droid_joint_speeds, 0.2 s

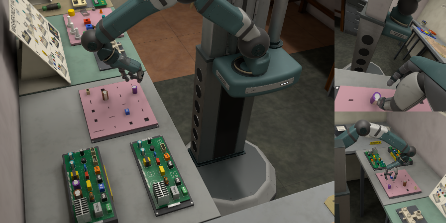R joints 101 43 80 95 -157, -51 -436 84, -22 11 -97, 48 87 -1, 17, tips 15 24 124, 15 70 125, 6 43 74. Torso joints 541. Base. Camera 1032 -665 909, -70 24 -67, 32 95 0

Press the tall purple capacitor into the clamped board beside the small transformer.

[0.06, 0.18, 0.07, -0.24, 0.01, 0.81, 0.000, 0.000, 0.000, 0.000, 0.000, 0.000, 0.000, 0.000, 0.000, 0.000, 0.000, 0.000, 0.00]
